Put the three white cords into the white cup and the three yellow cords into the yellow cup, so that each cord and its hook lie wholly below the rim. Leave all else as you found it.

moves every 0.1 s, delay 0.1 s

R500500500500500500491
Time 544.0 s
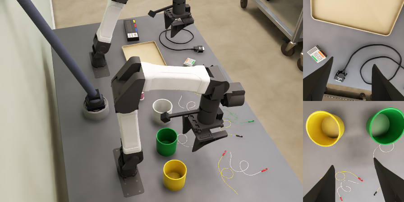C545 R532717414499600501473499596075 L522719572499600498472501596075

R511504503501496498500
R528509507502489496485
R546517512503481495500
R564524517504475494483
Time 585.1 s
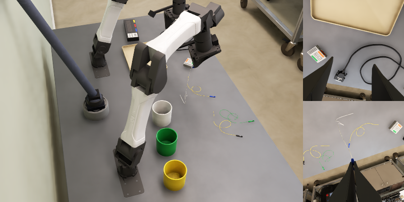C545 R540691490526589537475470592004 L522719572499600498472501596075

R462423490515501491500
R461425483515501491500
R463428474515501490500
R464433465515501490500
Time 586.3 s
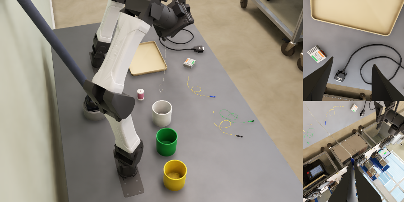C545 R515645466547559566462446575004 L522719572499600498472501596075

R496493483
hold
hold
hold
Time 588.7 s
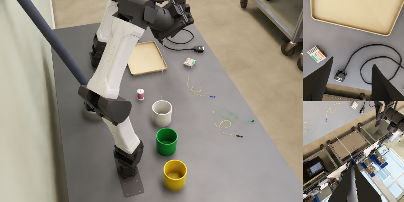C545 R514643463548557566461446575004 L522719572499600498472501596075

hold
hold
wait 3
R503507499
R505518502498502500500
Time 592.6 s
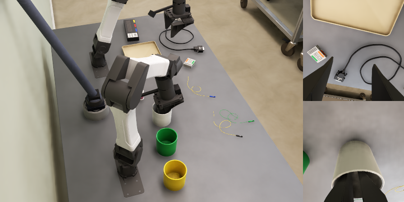C545 R509738463517598511477493597013 L522719572499600498472501596075

R497445493498502502500
R511442506501505502500
R527451517501509503503
R543473527501511504500
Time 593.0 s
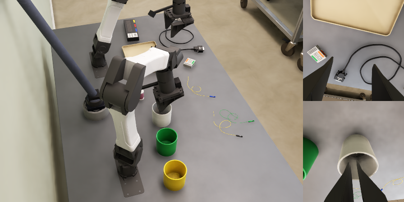C545 R509727463517598510477494597013 L522719572499600498472501596075

R555496533500513504503
R560514535499514506500
R562521534499515506500
R564521535500516507500
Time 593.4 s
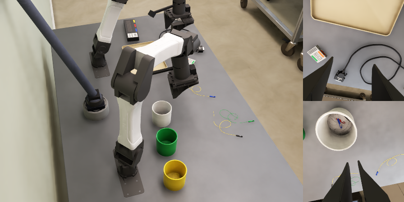C545 R524721472517598510489492599017 L522719572499600498472501596075

R563521534499516507504
R561521533499516508500
R558522532498516508500
R555526531499515508500
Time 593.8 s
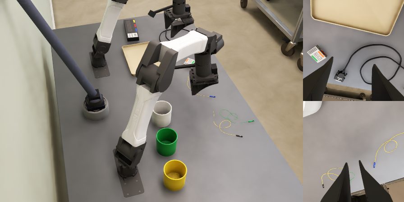C545 R545727484514599508503491600021 L522719572499600498472501596075

R551529528499514507500
R538533519499511507500
R523535509
R508529500
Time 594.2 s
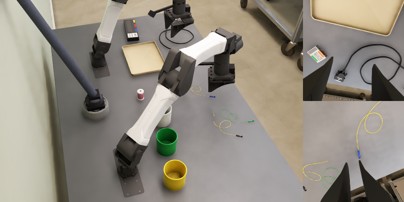C545 R565734496515598510516488598021 L522719572499600498472501596075

hold
hold
hold
R507506506501501495500
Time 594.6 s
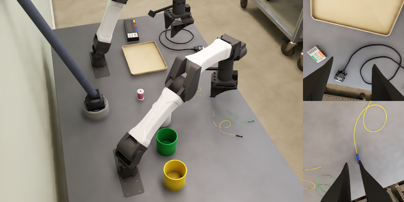C545 R566740495510599506518493598021 L522719572499600498472501596075

R512513509501501490500
R511520509500500489500
R510519508501500488500
R509513511502500489500
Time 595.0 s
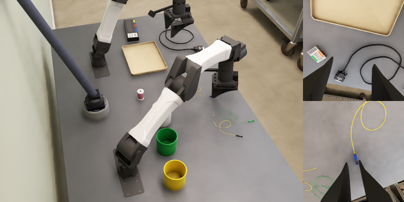C545 R566746495512599504518494598021 L522719572499600498472501596075

R507519510502500492500
R507521510
hold
R507520510501500496479
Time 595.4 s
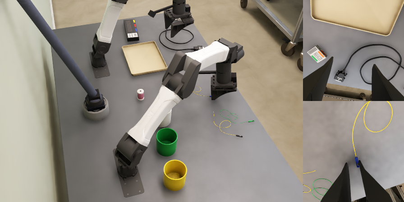C545 R566746496516599504517493598021 L522719572499600498472501596075

hold
hold
hold
hold
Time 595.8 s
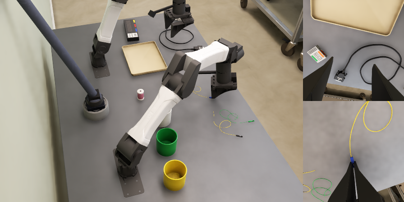C545 R566746496517598504517493598004 L522719572499600498472501596075

hold
R504496509502501497500
R502474509503502497500
R499455514507503495500
R494439520511504493500
R483430523514505492500
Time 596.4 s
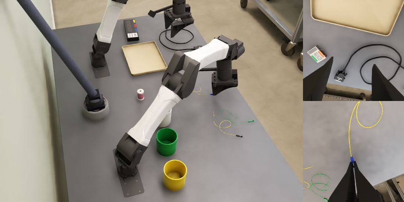C545 R567740498520598508518488598004 L522719572499600498472501596075

R474419526517505491500
R468410529519505490500
R467409531521505491500
R466412530521505492500
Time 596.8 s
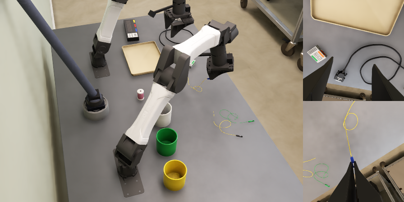C545 R560718505529593521519473594004 L522719572499600498472501596075

R465416526520504494500
R467415523521504495500
R467412519521503495500
R466410509521503495500
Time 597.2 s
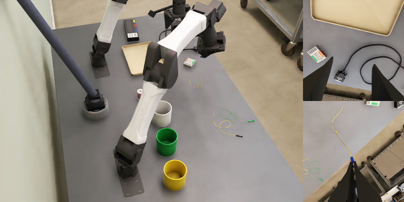C545 R552697513536586536519455587004 L522719572499600498472501596075

R465411497520503496500
R465419480517502497500
R466428465513502498500
R469438451510502497500
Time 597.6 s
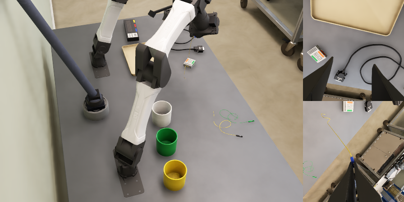C545 R544673511541576550517439578004 L522719572499600498472501596075

R472452440506502497500
R476464433504502496500
R483472428503503494500
R487478424502503492500
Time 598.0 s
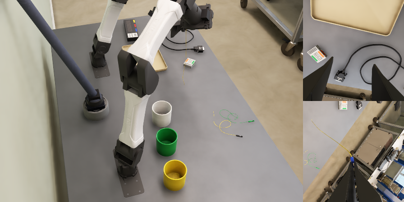C545 R537660496546571554516434573004 L522719572499600498472501596075

R488482423501503490500
R487485423499503489500
R485490423496503488500
R485494422493504488500
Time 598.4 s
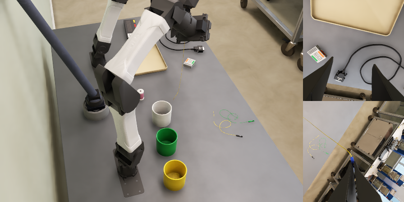C545 R533654469556566550515432572004 L522719572499600498472501596075

R484497420490504488500
R485496418486506487500
R485494418484507486500
R485494422481508486500
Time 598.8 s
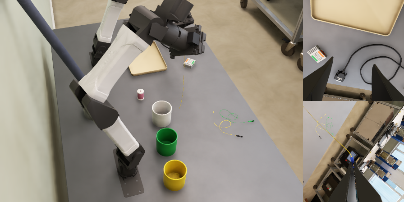C545 R531650445571559539513435575004 L522719572499600498472501596075

R486495426479508486500
R486495432477509488500
R488493436475509489500
R488492442475509490500
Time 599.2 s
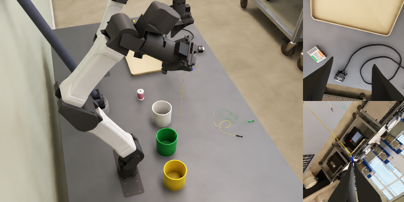C545 R529648426582554520516445582004 L522719572499600498472501596075

R487492446474509492500
R487493451475509494500
R487493455476509496500
R492493458478510499500
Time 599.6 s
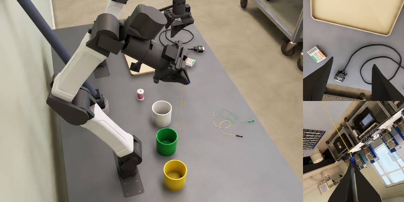C545 R527645408588548494525464590004 L522719572499600498472501596075

R495494461481509501500
R497497466484508503500
R499501470487507506500
R500503479491505506500
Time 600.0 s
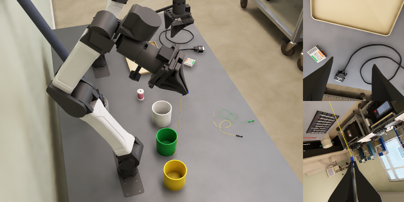C545 R526643396586546476537478591004 L522719572499600498472501596075

R500502485494503505500
R498502490496503504500
R496501493
hold
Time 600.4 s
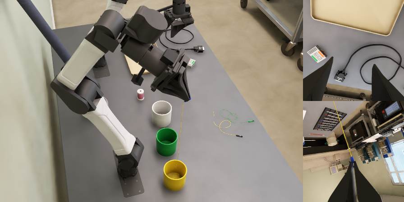C545 R527644393583548472539483590004 L522719572499600498472501596075

hold
hold
hold
hold
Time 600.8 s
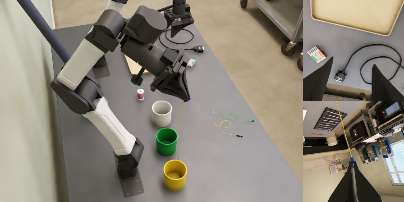C545 R526644393583548472539484590004 L522719572499600498472501596075

hold
hold
hold
hold
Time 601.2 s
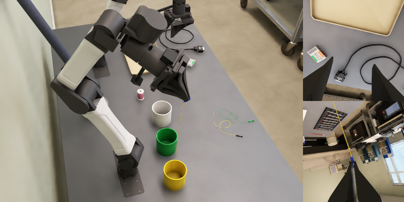C545 R526644393583548472539484591004 L522719572499600498472501596075

hold
hold
hold
hold
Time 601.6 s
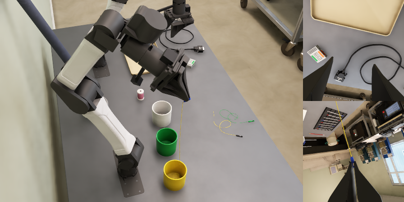C545 R526644393583548472539484590004 L522719572499600498472501596075

hold
hold
hold
hold
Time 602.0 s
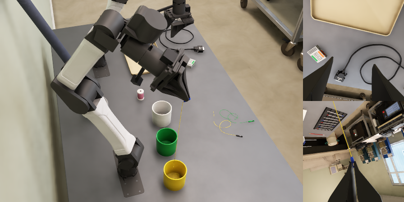C545 R526644393583548472539484590004 L522719572499600498472501596075

hold
hold
hold
hold
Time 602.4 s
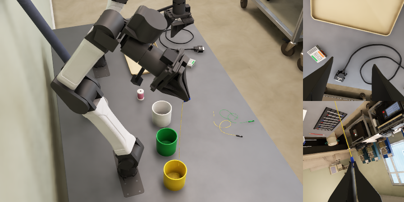C545 R526644393583548472539484590004 L522719572499600498472501596075

hold
hold
hold
R496512497500502503500
R496525496502504505500
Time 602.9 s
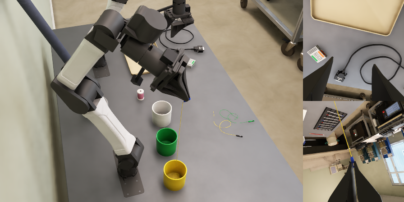C545 R526644393583548472539484590004 L522719572499600498472501596075

R498546496505505510500
R502562495508506513500
R506572494510506516500
R507577494510507517500
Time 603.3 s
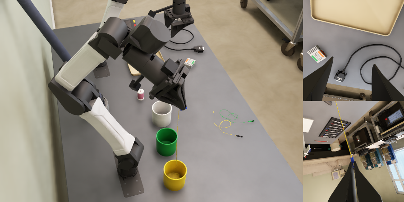C545 R525658393576559473543485589004 L522719572499600498472501596075

R508579495510506517500
R508579497510506516500
R509579496510506517500
R511578495510506517500
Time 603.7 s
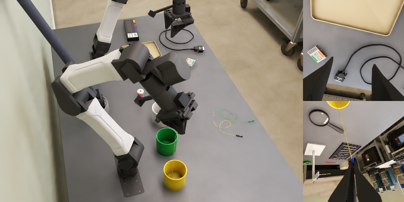C545 R525680392562575476550486585004 L522719572499600498472501596075

R511577494510507517500
R510578494510507517500
R509579496510506517500
R506578498509506516500
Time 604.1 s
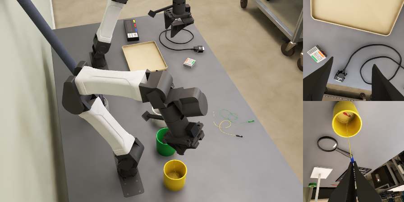C545 R526705391542589481557490582004 L522719572499600498472501596075

R503573502507504511500
R499566505505503506500
R496553508503501502500
R496540508502501500500
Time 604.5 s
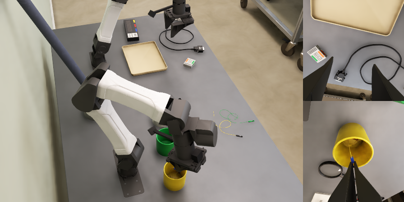C545 R523730392523597488561495579004 L522719572499600498472501596075

R500524506
R504512504
hold
R506502502500500497500
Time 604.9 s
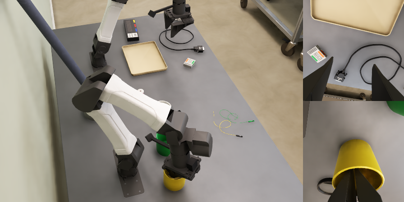C545 R521738393521597489562495578004 L522719572499600498472501596075

hold
hold
R501502503501500499510
R501502503501500499509
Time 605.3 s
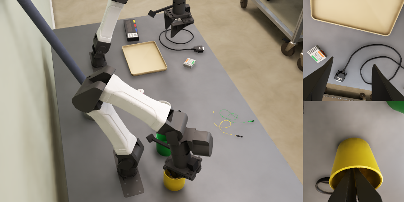C545 R522738393523597489562495578008 L522719572499600498472501596075

R500500503
R494490504502500501500
R489478506502500503500
R488462507503499504500
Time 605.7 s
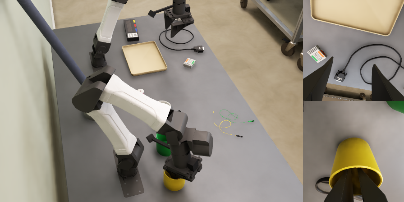C545 R522737393522597489562495578013 L522719572499600498472501596075

R495449508503499504500
R514447515505498502500
R531456525507497502503
R546476536508495503500
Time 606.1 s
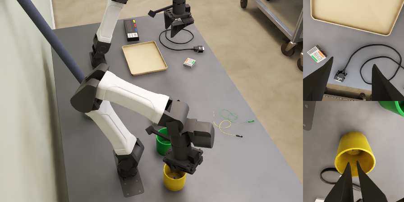C545 R524724395523597489561494579013 L522719572499600498472501596075

R557494543509494502500
R561507547508494503500
R565513550507493503500
R570514552506492503500
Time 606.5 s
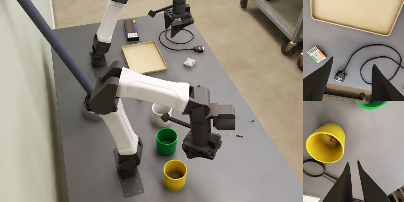C545 R538722406517598498553493584016 L522719572499600498472501596075

R572515554505491504504
R567515554504491506500
R560515552504491508500
R554515550503491510500
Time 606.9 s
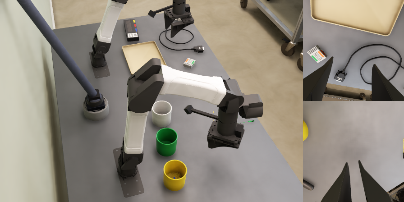C545 R556726419513599502545492589020 L522719572499600498472501596075

R550516548502491512500
R550519547501491510500
R547524545501490509503
R535529536501492506500
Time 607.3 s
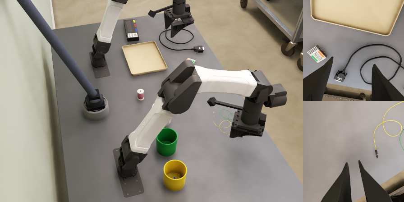C545 R579731435508600505535493593022 L522719572499600498472501596075

R522531525501494505500
R507524513
R502514506501497503500
hold
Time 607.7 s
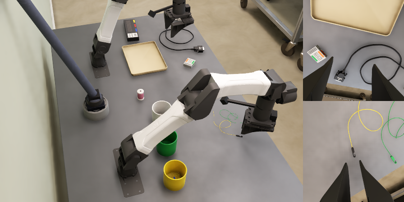C545 R587739443504600506531493595023 L522719572499600498472501596075

hold
R499508505502500499500
R498513507502501498500
R495521507502502499500
